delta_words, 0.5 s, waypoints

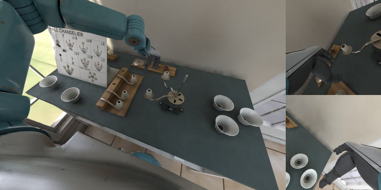R 527 197 198, 0 100 0, 35 0 94, 96, tips 15 -12 123, 21 106 124, 4 106 125. L 42 343 404, -8 100 -2, -71 -7 -70, 48, tips 15 -15 124, 22 -78 125, 4 -79 125. Base. Head 20 56. Camera 506, 0 83 56, 100 0 0

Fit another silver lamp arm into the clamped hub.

R right 0t500500500 L left 59 down 14 away 10 tipnear 2 cw 38 tipleft 4 close 1t500500500i500500500m500501500 B500500500
